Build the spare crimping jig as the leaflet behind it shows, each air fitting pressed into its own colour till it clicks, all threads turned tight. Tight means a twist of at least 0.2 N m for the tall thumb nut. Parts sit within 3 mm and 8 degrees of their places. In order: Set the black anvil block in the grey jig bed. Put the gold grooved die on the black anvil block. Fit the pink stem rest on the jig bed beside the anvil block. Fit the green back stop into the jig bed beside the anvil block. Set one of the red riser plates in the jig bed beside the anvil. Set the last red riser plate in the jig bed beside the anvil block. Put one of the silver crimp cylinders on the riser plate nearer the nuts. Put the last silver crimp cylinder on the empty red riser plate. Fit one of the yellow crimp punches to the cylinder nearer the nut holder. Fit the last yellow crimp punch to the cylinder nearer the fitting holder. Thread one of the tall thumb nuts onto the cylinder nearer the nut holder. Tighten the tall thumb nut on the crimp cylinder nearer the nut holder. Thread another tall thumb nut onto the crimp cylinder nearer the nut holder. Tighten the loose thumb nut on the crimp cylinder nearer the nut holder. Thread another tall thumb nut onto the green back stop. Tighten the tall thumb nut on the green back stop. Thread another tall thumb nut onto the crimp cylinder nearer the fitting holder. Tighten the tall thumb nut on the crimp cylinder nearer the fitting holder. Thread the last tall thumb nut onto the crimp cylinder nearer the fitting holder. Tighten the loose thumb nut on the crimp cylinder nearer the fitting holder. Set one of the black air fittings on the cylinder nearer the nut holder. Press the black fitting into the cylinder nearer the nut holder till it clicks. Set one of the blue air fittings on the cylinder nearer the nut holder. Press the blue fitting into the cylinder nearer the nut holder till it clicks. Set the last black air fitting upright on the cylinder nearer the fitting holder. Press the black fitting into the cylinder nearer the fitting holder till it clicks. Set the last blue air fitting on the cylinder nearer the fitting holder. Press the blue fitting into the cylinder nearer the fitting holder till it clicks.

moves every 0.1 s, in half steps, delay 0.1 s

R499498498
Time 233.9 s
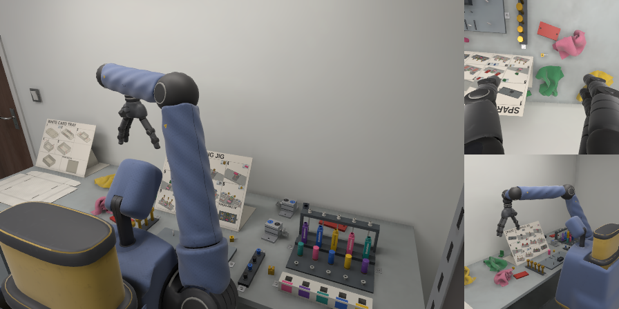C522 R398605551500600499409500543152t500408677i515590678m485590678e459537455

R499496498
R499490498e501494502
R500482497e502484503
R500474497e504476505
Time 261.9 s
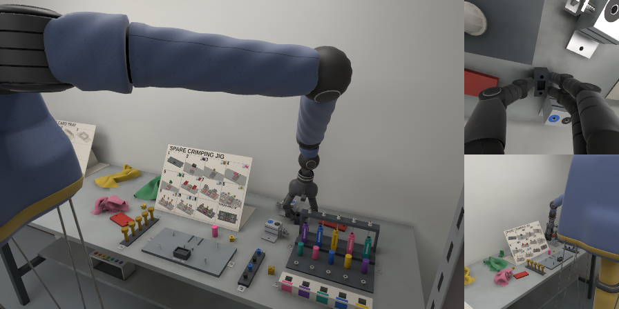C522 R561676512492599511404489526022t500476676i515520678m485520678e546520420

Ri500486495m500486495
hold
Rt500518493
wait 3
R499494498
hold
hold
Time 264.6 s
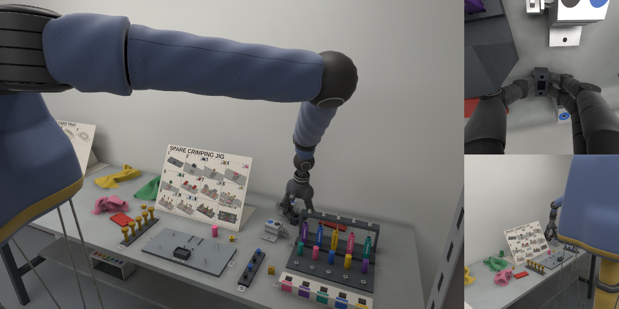C522 R559676510497599513421490561022t500476677i515521678m485521678e547522414

Rt500497499i500504499m500504499
Rt500492500i500509500m500509500
Rt500484500i500517500m500516500
Rt500484500i500518500m500517500
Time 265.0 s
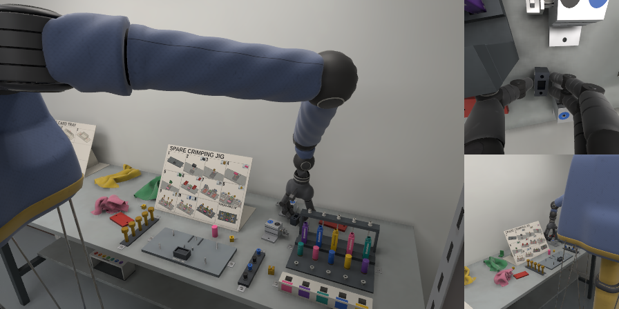C522 R559676510497599513421490561034t500470676i515527678m485527678e547522414

Ri500513500m500513500
Rt500495500
hold
hold
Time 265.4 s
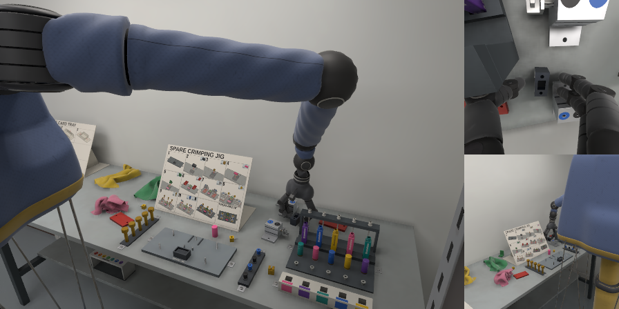C522 R559676510497599513421490561063t500456676i515542678m485542678e547522414

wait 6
R496494498
hold
R499482498
R499462498
R497444500500482500500e504470502
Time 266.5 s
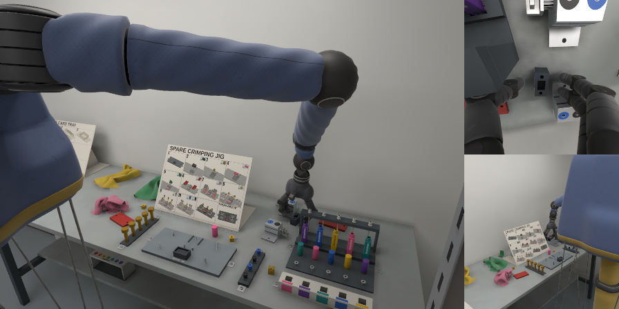C522 R559675510497599513421490561063t500456676i515542678m485542678e547521413

R497436500496450498500
R497432502494420495500
R497434502492404493500e496448544
R496450501492396493500e492450552
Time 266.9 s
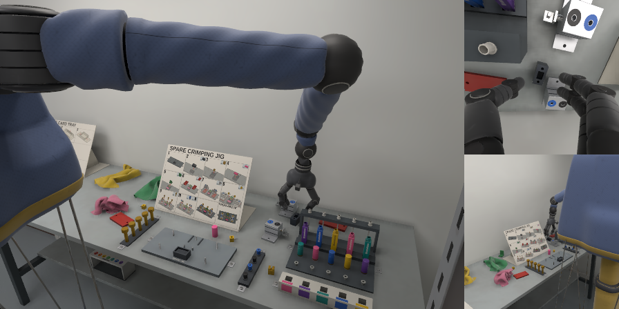C522 R559663510495599510406492533063t500456676i515542678m485542678e548512414

R496478501492394493500e488464563
R497510500493396490500
R497536500497396490500
R497550500498408491500
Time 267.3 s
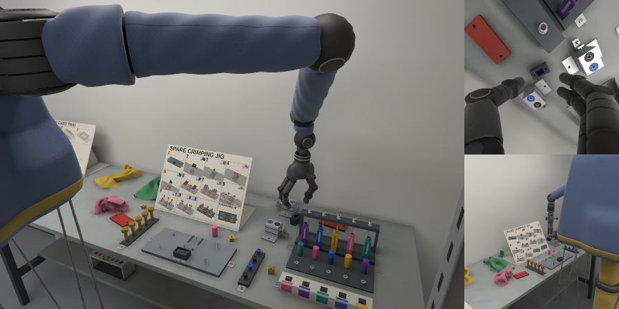C522 R559658510496600502408497460063t500456676i515542678m485542678e546504423

R496548498500436493500e490530536
R496534498501466494500e495534516
R498516497e497524502
Re498516504
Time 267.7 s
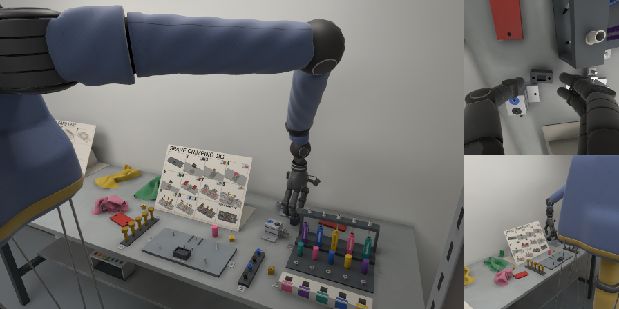C522 R559668510500600500438500421063t500456676i515542678m485542678e544507430

R497494500500500500500
hold
hold
hold
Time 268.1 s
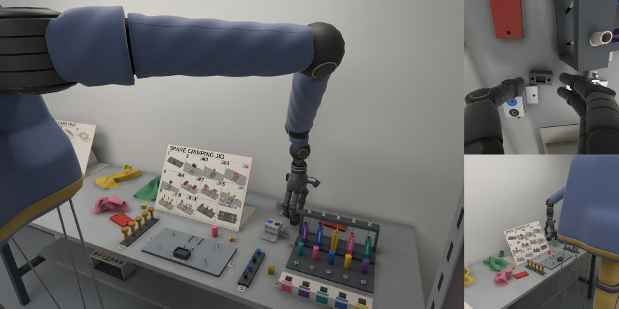C522 R559669510500600500439500421063t500456676i515542678m485542678e544508430

hold
hold
R500506500500502500500
R500518500e497538502
R500526500500502500500e498552497
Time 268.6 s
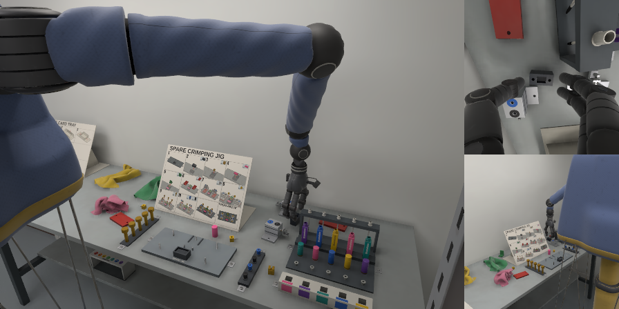C522 R560670510500600500439500421063t500456676i515542678m485542678e544508430

R499528496e497548492
R497522500e496542498
R496514498e497536502
R496506498
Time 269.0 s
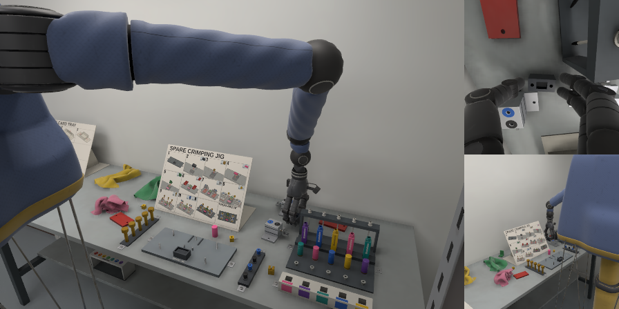C522 R560676510499600500438499422063t500456676i515542678m485542678e544517428

hold
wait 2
Rt500504500i500496500m500496500
Rt500505500i500495500m500495500
Ri500495500
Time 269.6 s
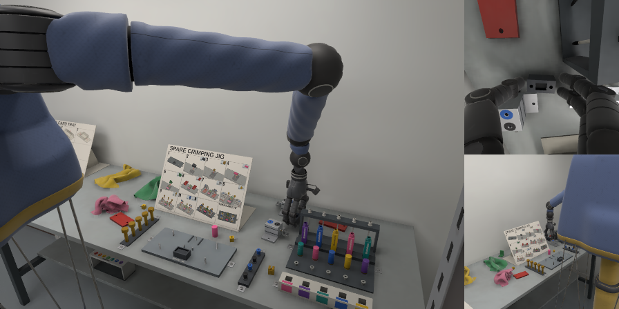C522 R560677510500600500438500421063t500457676i515542678m485542678e544519428

R497496500t500505500i500495500m500495500
Rt500505500i500495500m500495500
Rt500505500i500495500m500495500
Rt500499500i500495500m500495500
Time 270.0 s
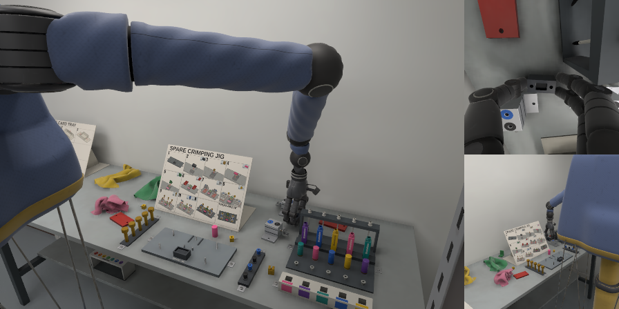C522 R560677510500600500438500421051t500463676i515536678m485536678e544519428

Rt500503499i500497499m500498499
Rt500511497i500492498m500492498
Rt500520495i500488497m500488497
Rt500521494i500486496m500486496
Ri500485496m500485496
Rt500520494
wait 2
R496474498
R492450496
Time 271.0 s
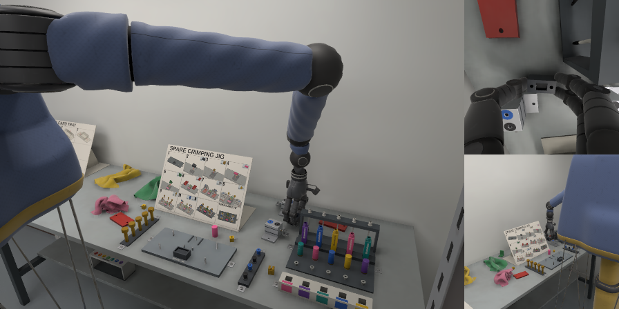C522 R560677510500600500438500421046t500465676i515533678m485534678e544519428

R474424492
R453412481
R426408473
R406418464500498500500
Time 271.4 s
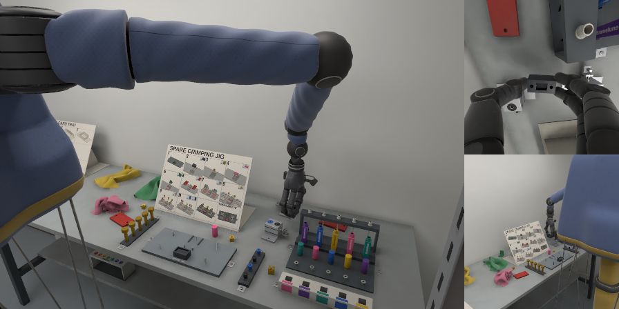C522 R555664508500600500438500422046t500465676i515533678m485534678e546511421

R393430459498488501500e511486451
R387440458498474501500e508494458
R381452457498458501500e505490474
R377462456498444501500e503484485
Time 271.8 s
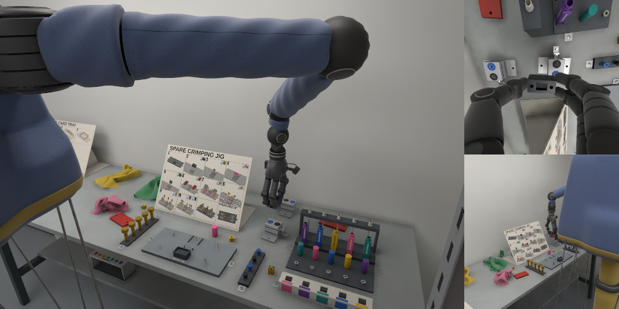C522 R534649500501600501445501416046t500465676i515533678m485534678e549506409

R375470455498434501500
R373480454498428501500
R372488452498426501500
R373496454497424500500
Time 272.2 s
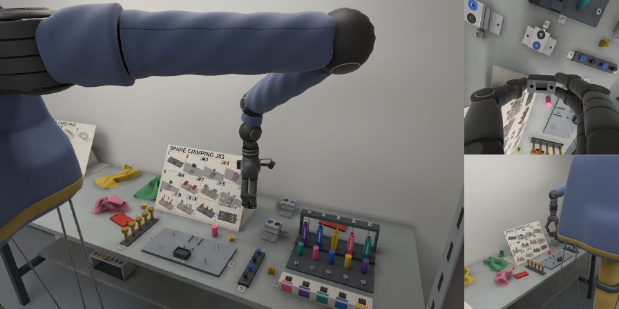C522 R509643491500600501487501401046t500465676i515533678m485534678e549503406

R373506454497422500500e493502543
R375516455498422501500
R377526456498426501500
R379538454498428501500
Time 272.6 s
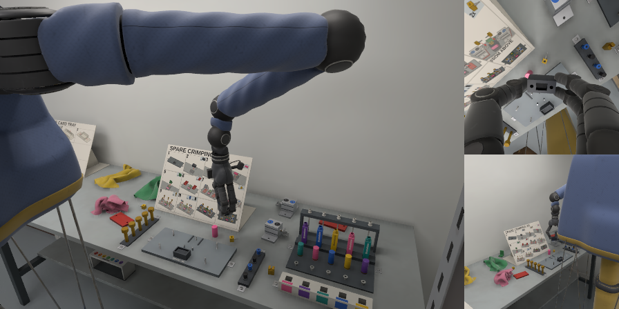C522 R483645481501600500542500409046t500465676i515533678m485534678e548503415

R387550461500432500500e479544574
R399560464500438500500e474558571
R425564472498452501500e481578535
R450562481500464503500e488578504
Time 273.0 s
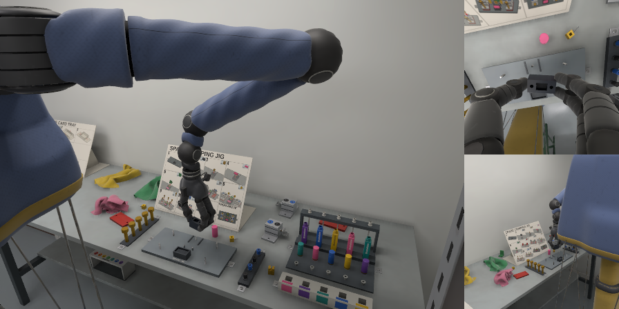C522 R460655472501600500580499441046t500465676i515533678m485534678e543513432

R476552488501478502500e494556492
R491538495501488502500
R496518498
hold
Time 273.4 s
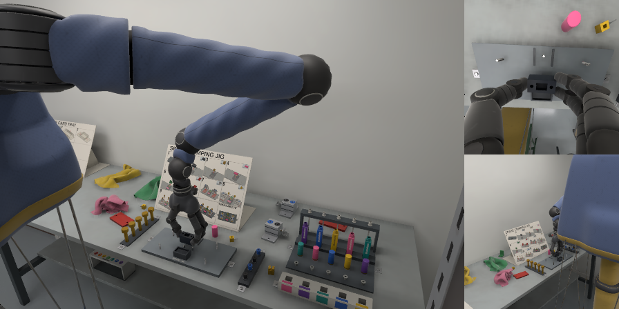C522 R454667470500600500590500457046t500465676i515533678m485534678e540526434

hold
R497496500
hold
hold
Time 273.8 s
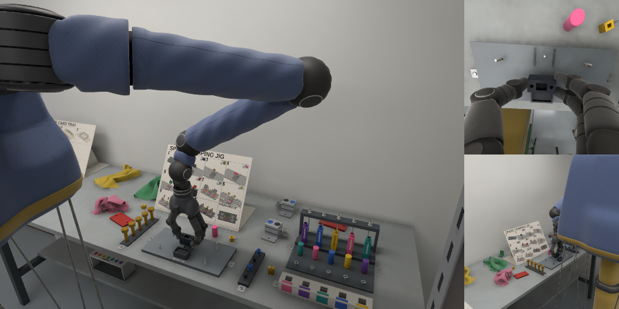C522 R454668470499600500590500457046t500465676i515533678m485534678e540526434

hold
R497498500
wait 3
R499496498
hold
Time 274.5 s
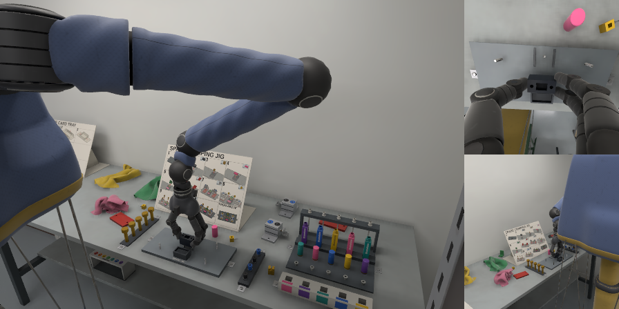C522 R454669470499600500590501457046t500465676i515533678m485534678e540527434

hold
hold
R498498497
R498500494499498498500
R498502494
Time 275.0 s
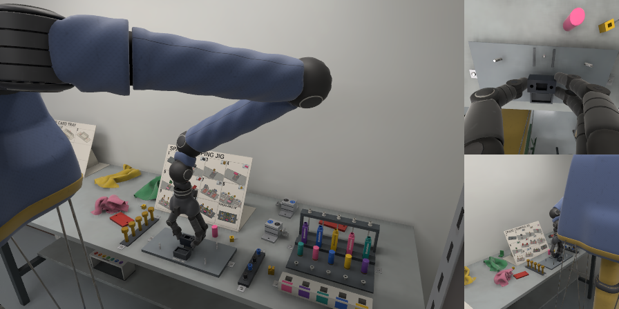C522 R454669469500600500590500457046t500465676i515533678m485534678e540527434

R498502494
R498502497
R499502498
R497502500
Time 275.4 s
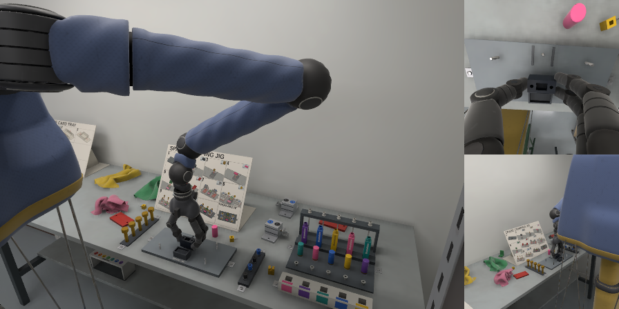C522 R454670469500600500591500458046t500465676i515533678m485534678e540528434

R497506500
R497510500
R497510500
R497508500
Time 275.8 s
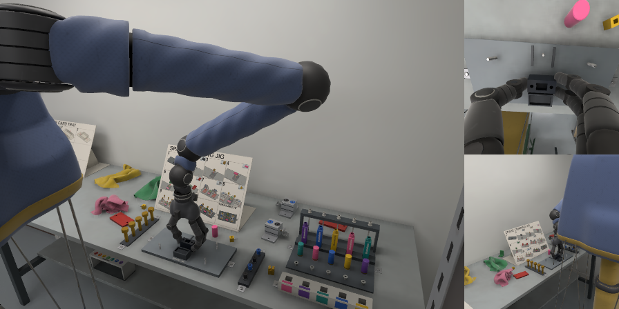C522 R454673469500600499591500458046t500465676i515533678m485534678e540529434

R497504500
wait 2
Rt500515496i500488497m500488497
Rt500505499i500496499m500496499
Rt500499500i500501500m500501500
Rt500498500i500502500m500502500
Rt500497500i500503500m500503500
R499494498t500497500i500503500m500503500
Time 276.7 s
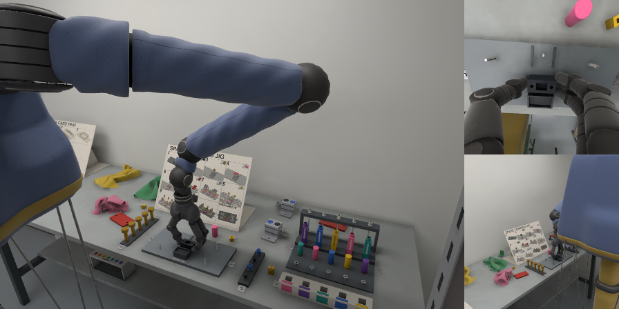C522 R454674469500600500591500458049t500463676i515535678m485536678e540530434

R499484498
R497474500i500502500
R497466500
R497462500t500499500
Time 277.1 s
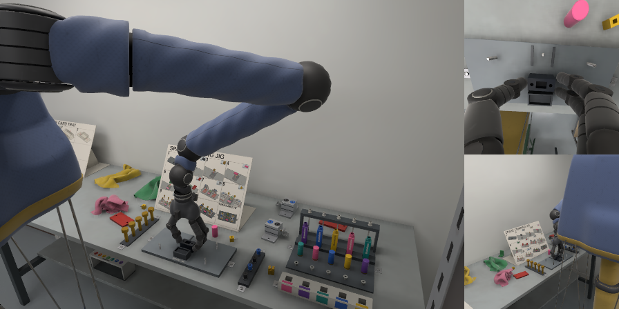C522 R454671469500600500591500458055t500461676i515538678m485538678e540529433

R496474498i500501500
hold
hold
hold
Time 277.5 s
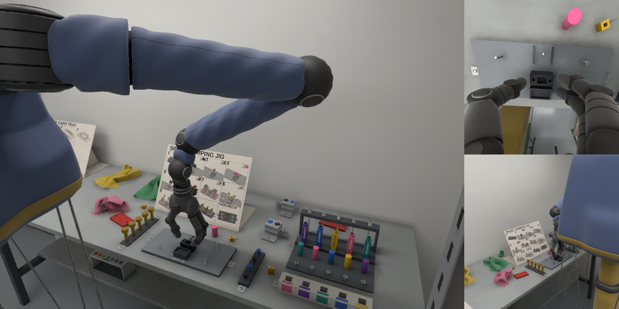C522 R454666469500600500591500458056t500460676i515539678m485538678e541526433

R509480495497510500500t500508500i500492500m500492500e511480484
R523464490497522500500t500511500i500488500m500489500e517468467
R554458479497542500500t500511500i500488500m500489500e528460425
R580466463496560501500t500511500i500488500m500489500e535462388
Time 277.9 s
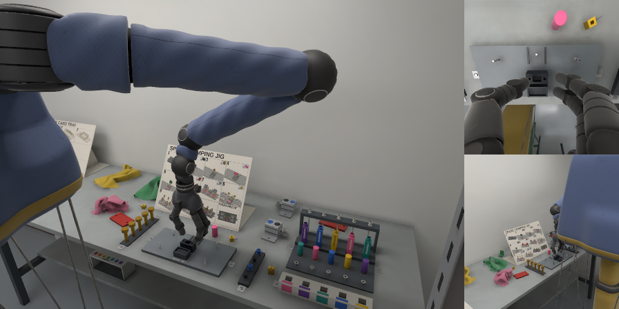C522 R458662467500600498586499448041t500468676i515531678m485531678e542522431

R605474457493576500500t500502500i500498500m500499500
R615484452491586502500t500511497i500492498m500492498
R620488453492594503500t500504500i500496500m500496500
R622494452492596503500t500503501m500496501e511478350
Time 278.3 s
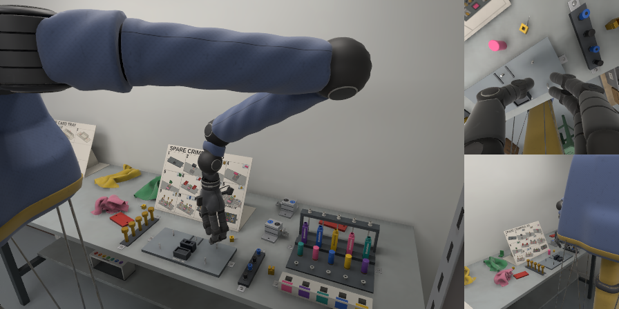C522 R480658458496600494544496410024t500477675i515523677m485524677e549515404

R621498450492596506500t500500502m500498501e501480360
R619502451495596506500t500508498i500494498m500494498e493486364
R617508453498592507500t500501500i500499500m500499500
R609516454498582507500
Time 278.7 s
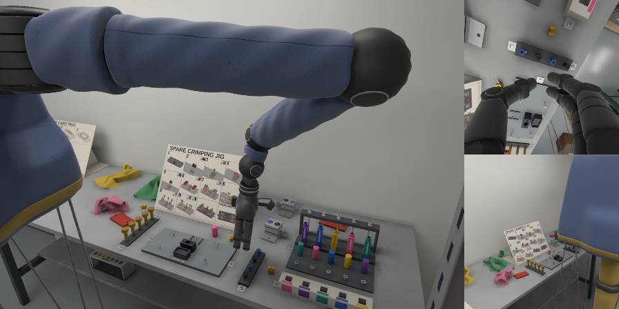C522 R506658449487599495475492404015t500481676i515518677m485519677e550511374

R592524459498566504500
R568530470500548503500
R538534484501530502500
R515532493500516500500
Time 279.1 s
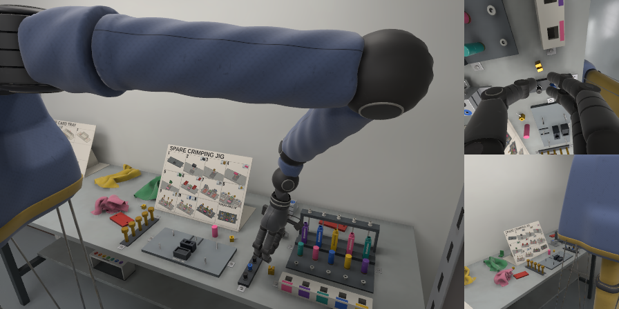C522 R524664441482598500436489424018t500479676i515519678m485520678e548512357

R500520497
hold
hold
hold
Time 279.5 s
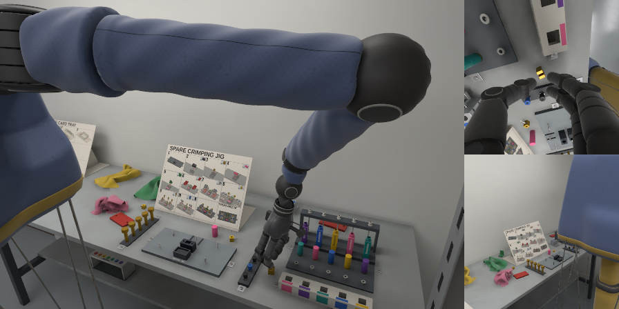C522 R525668441482598501433488426018t500479676i515519678m485520678e548513357

hold
hold
hold
R498496501
hold
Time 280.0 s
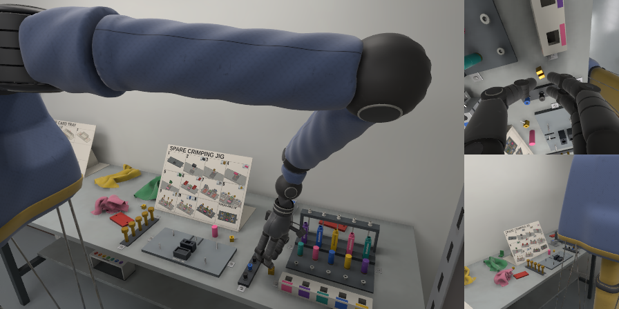C522 R525668441482598501433489426018t500479676i515519678m485520678e548513357

hold
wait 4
R494508499500502500500
R492518499503504500500
R492526499503504500500
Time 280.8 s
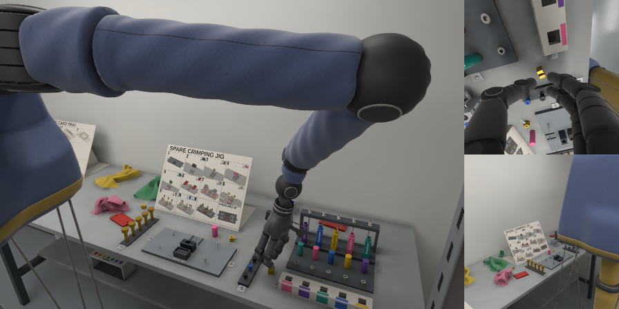C522 R524669441482598501433489427018t500479676i515519678m485520678e548513358

R496526501e503508520
R497522500i500501500e504506525
R498516501
hold
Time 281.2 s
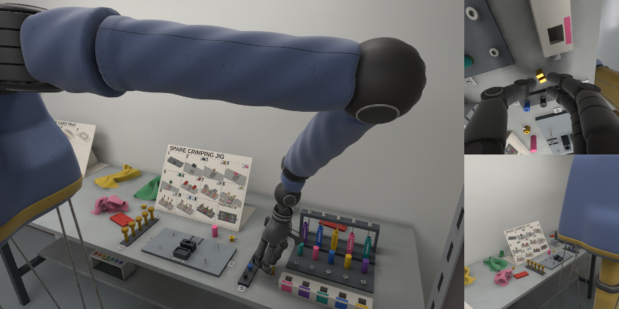C522 R524674441482598502432489428018t500479676i515519678m485520678e548515361

R497500500
hold
hold
Rt500504500i500496500m500496500
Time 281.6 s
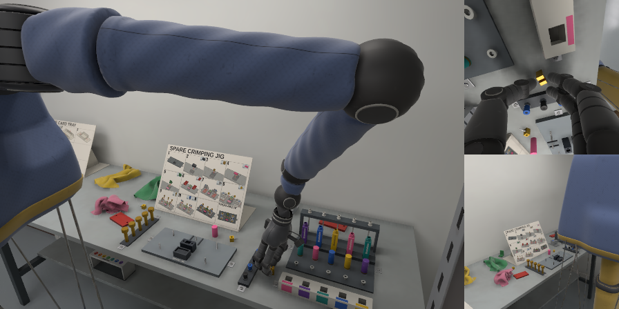C522 R524676441482598502432489428019t500479676i515520678m485520678e548515362

Rm500495500
Rt500504500i500496500
Rt500504500i500495500m500495500
Rt500504500m500495500
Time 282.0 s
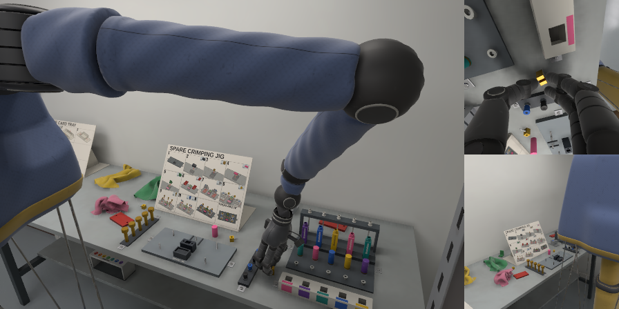C522 R524676441482598502432489428011t500483676i515516678m485516678e548515362

Rt500504500i500495500m500495500
Rt500499500i500501500m500495500
Rm500495500
Rt500503499i500497499m500499500
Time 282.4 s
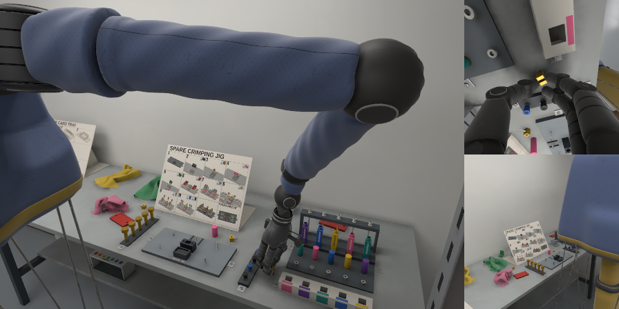C522 R524676441482598502432489428006t500484677i515515679m485510678e548515362

Rt500506498i500494498m500499498
Rt500507498m500499498
Rm500499499
hold
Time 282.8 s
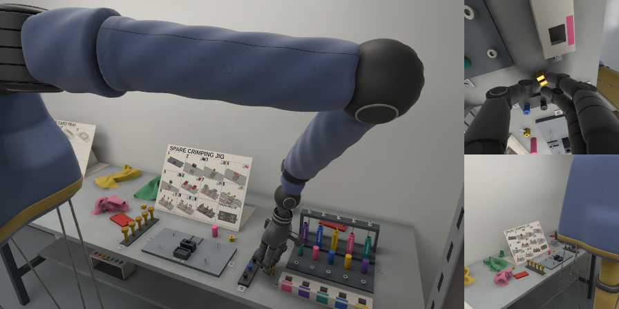C522 R524676441482598502432489428003t500486676i515515678m485508676e548515362

Ri500494498
Rt500504499
hold
hold
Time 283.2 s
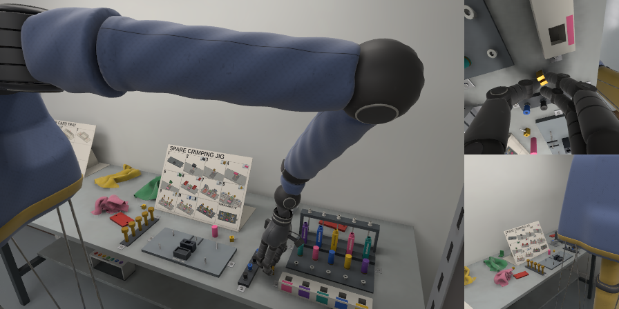C522 R524676441482598502432489428003t500486676i515515678m485508677e548515362

R496472498
R490446500499502498500
R469426512499504498500
R440420524498508501500
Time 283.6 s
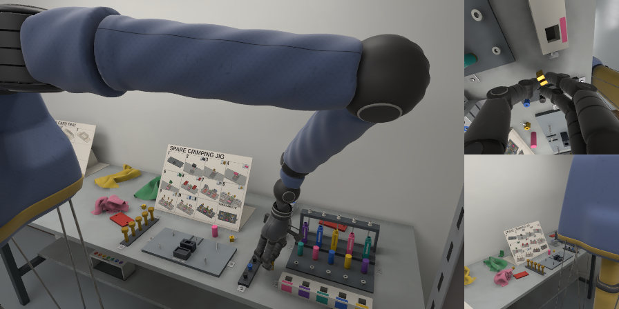C522 R523669442483598502431490428003t500486677i515515678m485508677e548513358

R408430538498510501500
R385446548497510500500e510496553
R369464556497510500500
R368476558497512500500
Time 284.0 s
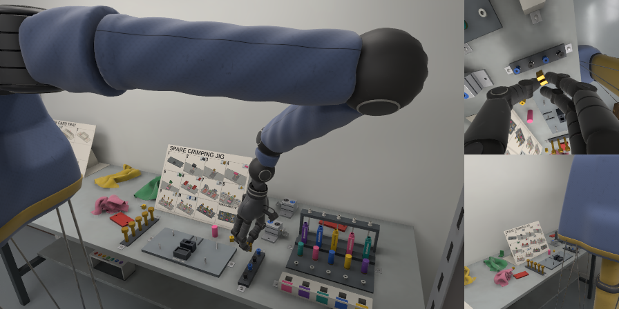C522 R503656450483599502426489433002t500486677i515515678m485508677e548512361

R365488554498512501500
R366492555498512501500e506518622
R367502554498512501500
R370510554498510501500
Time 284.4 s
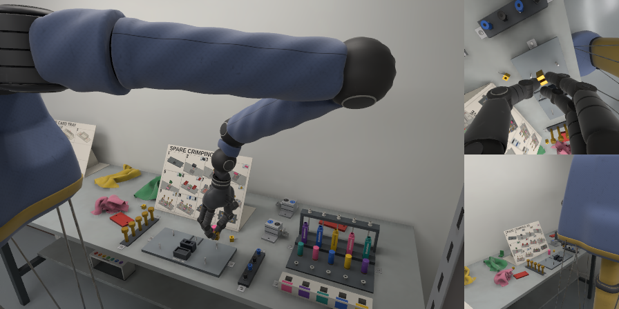C522 R476654461484599502421488440002t500486677i515515678m485508677e550515385

R387522544498508501500e483540622
R413528534498506501500e483534596
R447534520
R475534507501502502500
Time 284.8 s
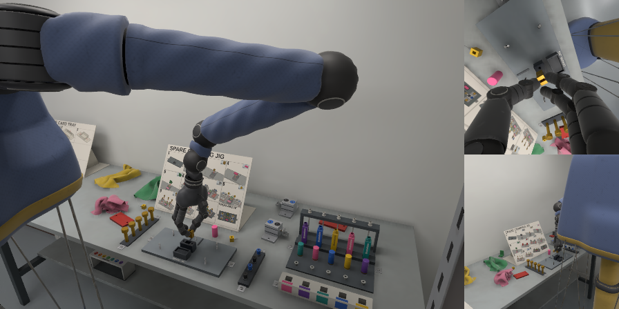C522 R455659470484599501417487445002t500486677i515515678m485508677e547522412

R492522499501502502500
hold
hold
hold
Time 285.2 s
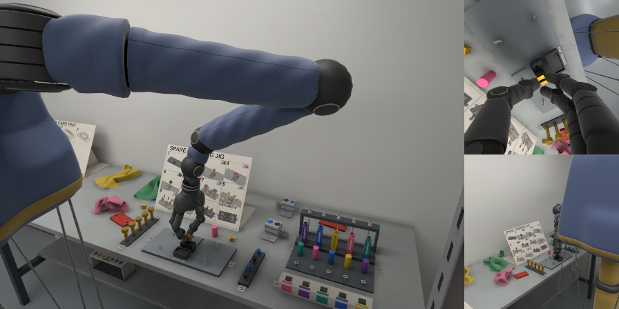C522 R453664471483599502417487446002t500486677i515515678m485508677e546526416

hold
hold
R499498498
hold
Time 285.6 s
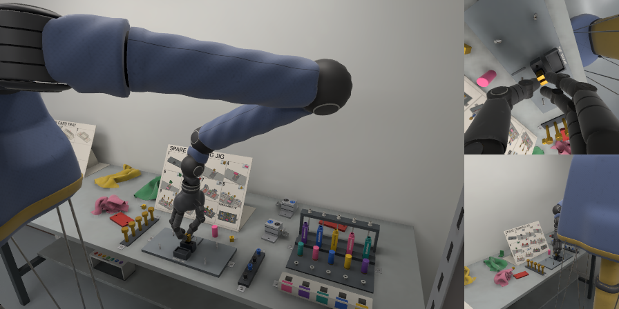C522 R453664471483599502417487446002t500486677i515515678m485508677e546526416

hold
hold
R499498496503502498500
R500500493506502498500
R498502494
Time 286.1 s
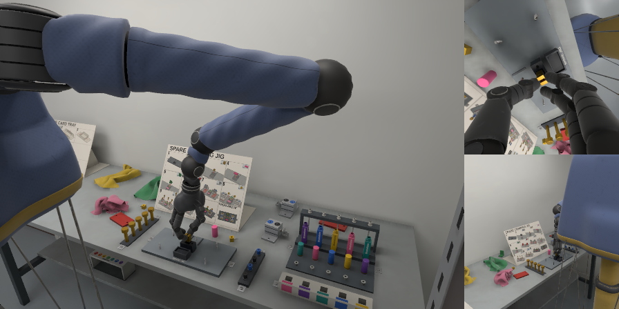C522 R453664471484599503417488446002t500486677i515515678m485508677e546527415

R496504498
R497504502
R495504504
R496502501
